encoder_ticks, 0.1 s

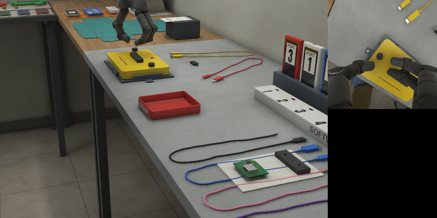R joints -29 133 23 115 -62 27 -117, 655 -452 918, 0 0 -100, -19 -98 0, 35, tips 0 -30 159, 15 27 160, -15 28 160. Torso joints 499. Base. Camera -636 -1196 1278, 83 41 -37, 44 -90 -1
1722,3557,2314,3361,1344,2356,714,35,0,-30,159,15,27,160,-15,28,160,499,0,0,2048

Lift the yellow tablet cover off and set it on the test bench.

1730,3531,2320,3373,1315,2348,991,35,0,-29,159,15,28,160,-15,28,160,499,0,0,2048
